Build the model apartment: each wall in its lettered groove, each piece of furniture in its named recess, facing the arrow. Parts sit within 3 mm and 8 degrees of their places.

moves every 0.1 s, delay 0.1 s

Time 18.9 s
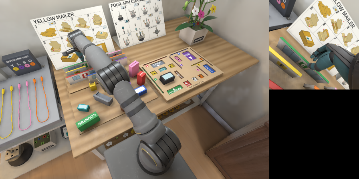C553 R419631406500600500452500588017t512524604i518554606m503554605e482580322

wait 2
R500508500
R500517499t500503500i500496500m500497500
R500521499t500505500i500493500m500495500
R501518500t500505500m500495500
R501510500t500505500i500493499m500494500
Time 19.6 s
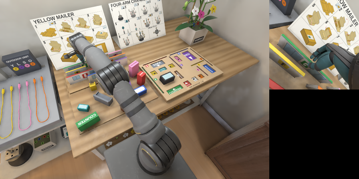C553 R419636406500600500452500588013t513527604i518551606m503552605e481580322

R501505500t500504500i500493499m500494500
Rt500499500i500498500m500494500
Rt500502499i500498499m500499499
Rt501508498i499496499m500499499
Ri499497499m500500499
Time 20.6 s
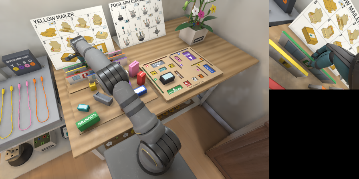C553 R419638406500600500452500588004t513530605i518546606m503547606e481581323

R505456499500502500500
R511448498500505500500
R518448496500509500500
R527453494500513500500
R535460493500516500500
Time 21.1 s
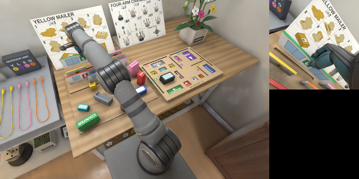C553 R422620405500600501457499590004t513530605i518546606m503547606e483576320

R545468491500519500500
R551476489500522499500
R555484488500523499500
R557490488500523499500
R559495488500523499500
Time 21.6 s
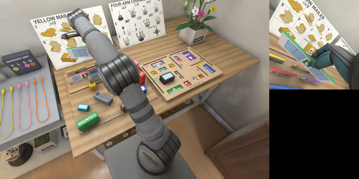C553 R441607401500600501485499599004t513530605i518546606m503547606e490562309

R559498488500523499500
R559500488500523499500
R559500489499523499500
R559500489499523499500
R558500488499523499500
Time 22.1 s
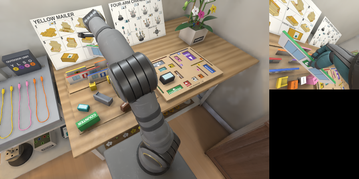C553 R467605396501600501520499598004t513530605i518546606m503547606e499554299

R558500488500523499500
R558500488500523499500
R558500489500523499500
R558500489499523499500
R558500488499523499500
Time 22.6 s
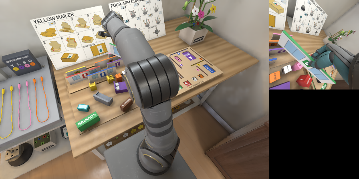C553 R491606391502600500550499587004t513530605i518546606m503547606e507550294

R556501489499523499500
R551509489499521499500
R544519491499519499500
R535534493500517499500
R526546496500515499500
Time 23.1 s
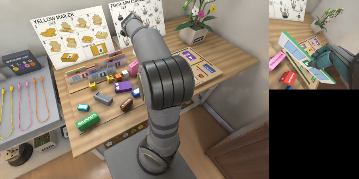C553 R517609386502600498578500562004t513530605i518546606m503547606e512549292

R516552498500511499500
R508549499500507500500
R503538499500504500500
R501526500
R501513500
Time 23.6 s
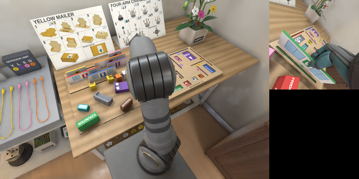C553 R525629384502600498587499549004t513530605i518546606m503547606e506551298

hold
Rt500506498
hold
R500500501
hold
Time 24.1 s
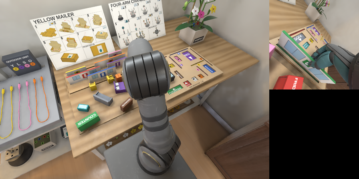C553 R525632384502600498588499548004t512530605i518546606m503547606e505552299

R500502501498500501500
R499503501497500502500
R499504501
R500503501
R501504500
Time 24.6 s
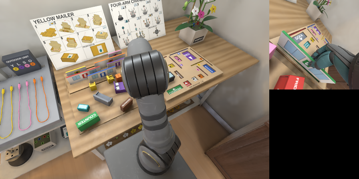C553 R524633384501600495588502548004t512530605i518546606m503547606e504553301

R501504500
R500504501
R499503503
R499503502501500501500
R500504501
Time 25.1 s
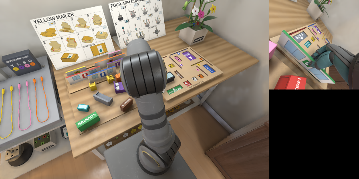C553 R525635384501600495588502548004t512530605i518546606m503547606e503553301

R501505499502500502500
R501505498502500501500
hold
hold
hold
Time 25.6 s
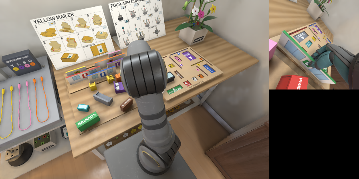C553 R524637384499600498588502548004t512530605i518546606m503547606e503553301

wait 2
Rt500503499i500498499m500499499
R500499501t499500500i500499500m500499500
Rt500499500i500501500m500501500
Rt500498500i500502500m500502500
Rt500498500i500503500m500503500
Rt500497500i500503500m500503500
R501500500t501497500i500506500m500506500
Rm500504500
Ri500503500
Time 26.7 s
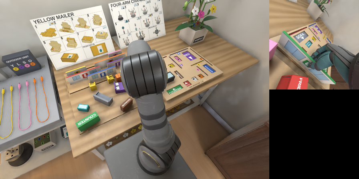C553 R524637384499600498588502548013t512525605i518551606m503551606e504553301

R500497500
R499488500
R497477500t500497500i500503500m501503500
R489466499t500492500i500508500m501509500
R478462496500501500500t500488500i500513500m500513500
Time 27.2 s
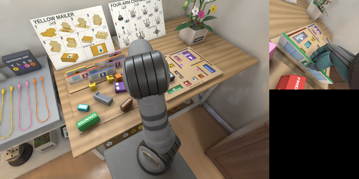C553 R524635384499600498588502548017t513524605i518554606m503554606e505552299

R462468494500502500500
R450480491500503500500
R441491490500503500500
R438497489
R436500489500502500500
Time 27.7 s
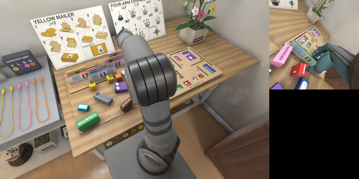C553 R508621381499600498589502546042t512513605i518567606m503567606e505551295

R436501489500503500500
R437500489501503500500
R437500489501503500500
R437500489
R437502489500503500500
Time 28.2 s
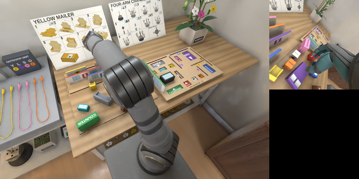C553 R479621376500600499591501542042t513512605i518567606m503567606e494555297

R438505489500503500500
R439509489500503500500
R442515490500502500500
R449521491500502500500
R460529493
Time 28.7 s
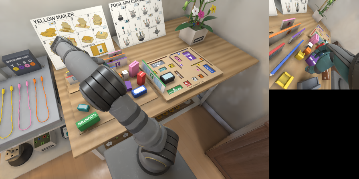C553 R451624371500600500593500538042t513512605i518567606m503567606e479565300

R472532495
R485529498
R493521499
R499511501
hold
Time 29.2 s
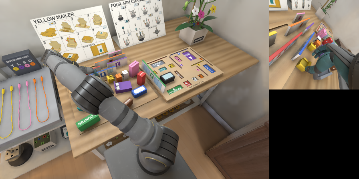C553 R439636368500600500593500537042t513512605i518567606m503567606e471575303

hold
hold
R501507500
R501515500
R501523500
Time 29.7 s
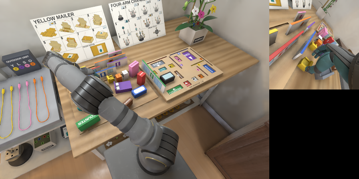C553 R439638368500600500593500537042t513512605i518567606m503567606e471575303

R501524501t500504500i500497500m500497500
R501521501t500506500i500495500m500494500
R501515500i500495500
R500508500t500505500i500494500m500494500
Rt500505500i500494500m500494500
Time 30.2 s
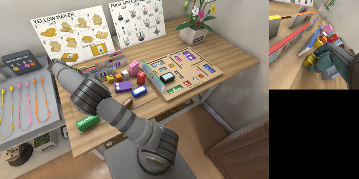C553 R439648368500600500593500537032t513517605i518563606m503562606e469578303

Rt500500499i500496500m500499500
Rt500505499i499496499m500498499
Rt501511497i499494498m500497498
Rt501516497i499492498m500496499
Ri500492498m500496499
R501494501
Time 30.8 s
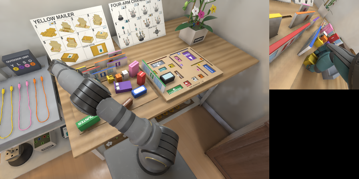C553 R439649368500600500593500537029t513518604i517560605m503560605e469578304

R502484501i500491498m501495498
R505471502501499500500
R509459503501497500500
R517455506501494500500
R527456510500491500500
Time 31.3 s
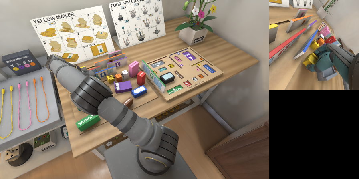C553 R440640369500600500592500538028t513519605i518560605m504560605e471575302

R537463514500487500500
R544471516501483499500
R549480518502480499500
R551487518502478499500
R553492520502478500500
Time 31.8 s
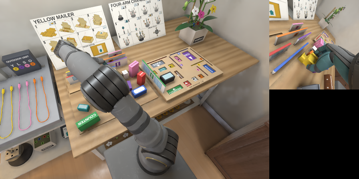C553 R454625374500600501584499554028t513519605i518560605m504560605e484560298

R553496520502478500500
R553499520502478500500
R553500519501478500500
R553500519501478500500
R554499519502478500500
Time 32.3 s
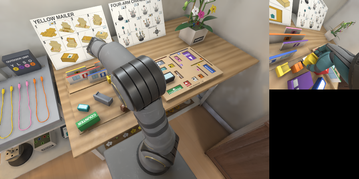C553 R479623383499600504558497581028t513519605i518560605m504560605e502551293

R553499520502478500500
R553500520502478501500
R552501520501478501500
R552500519501478501500
R551499519502479500500
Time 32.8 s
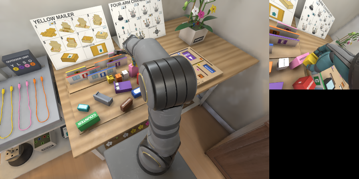C553 R502623392496600506527495596028t513519605i518560605m504560605e514549292

R550499519502479500500
R549500519502479500500
R550500520502478501500e516508528
R551500520502477502500
R553501520502477502500
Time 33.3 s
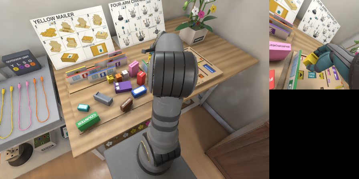C553 R522623399494600506500494600028t513519605i518560605m504560605e517550300

R554504520502478502500
R554510520502479501500
R552516519502480501500
R546524517501484501500
R538530514501488501500
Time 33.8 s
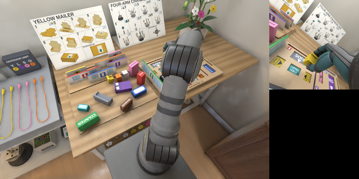C553 R548626409489599505464491593028t513519605i518560605m504560605e529560318

R526536510500493501500
R516536506500495500500
R507530503
R503521501
R500511500
